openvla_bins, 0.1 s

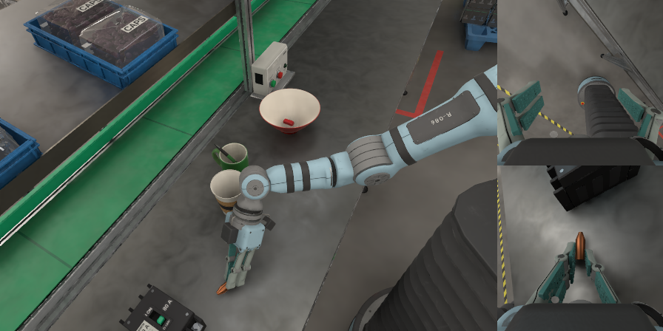R -36 253 738, -21 94 27, -59 -34 73, 16. L 90 458 348, 8 64 76, -26 -72 64, 120. Camera 746, -8 -64 -76

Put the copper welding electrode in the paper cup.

128 128 128 128 128 128 21 128 128 128 128 128 128 255
